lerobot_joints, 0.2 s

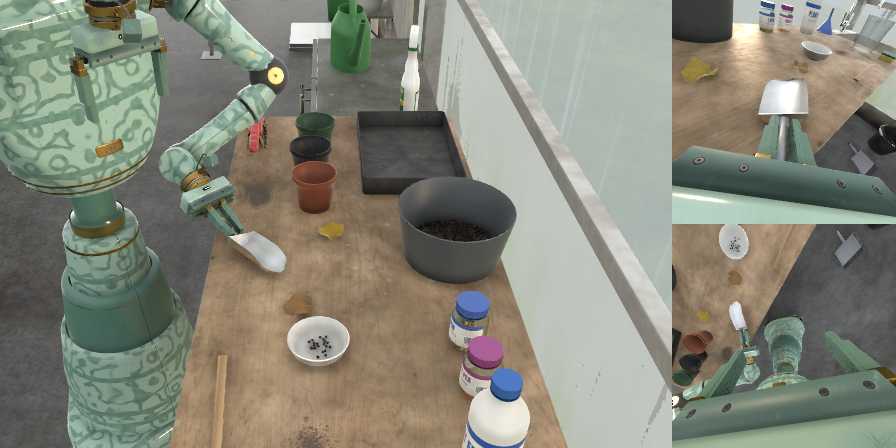R joints 126 23 -105 91 -94 108 -151, 437 -89 443, 0 0 -100, 0 -100 0, 110. L joints 39 35 -112 110 -7 -104 -34, 348 140 36, 91 -3 -41, -4 -100 -1, 16. Torso joints 483. Camera 1295 -531 872, -56 59 -58, 72 69 1
{"right_j1.pos": 125.6, "right_j2.pos": 22.8, "right_j3.pos": -105.2, "right_j4.pos": 90.8, "right_j5.pos": -93.9, "right_j6.pos": 107.9, "right_j7.pos": -150.9, "right_grip.pos": 100, "left_j1.pos": 38.6, "left_j2.pos": 35.2, "left_j3.pos": -111.6, "left_j4.pos": 109.5, "left_j5.pos": -7.5, "left_j6.pos": -104.5, "left_j7.pos": -34.2, "left_grip.pos": 14, "t1.pos": 482.6}

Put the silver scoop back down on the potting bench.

{"right_j1.pos": 125.6, "right_j2.pos": 22.8, "right_j3.pos": -105.2, "right_j4.pos": 90.8, "right_j5.pos": -93.9, "right_j6.pos": 107.9, "right_j7.pos": -150.9, "right_grip.pos": 100, "left_j1.pos": 38.3, "left_j2.pos": 34.8, "left_j3.pos": -111.7, "left_j4.pos": 108.7, "left_j5.pos": -7.7, "left_j6.pos": -104.2, "left_j7.pos": -34.0, "left_grip.pos": 8, "t1.pos": 482.6}
